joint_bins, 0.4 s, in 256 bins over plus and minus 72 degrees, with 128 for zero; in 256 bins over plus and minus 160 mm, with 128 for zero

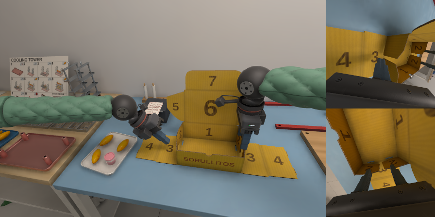R joints 91 48 -102 104 87 -79 -38, 776 -234 888, 2 0 -100, 100 8 2, 53. L joints 75 44 -91 108 83 -44 63, 754 31 848, 18 -60 -78, -5 -80 60, 0. Torso joints 645. Camera 304 -144 1310, 78 30 -55, 30 -95 -9

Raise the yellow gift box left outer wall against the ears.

128 128 128 128 128 128 128 129 137 126 123 128 128 105 130 101 128
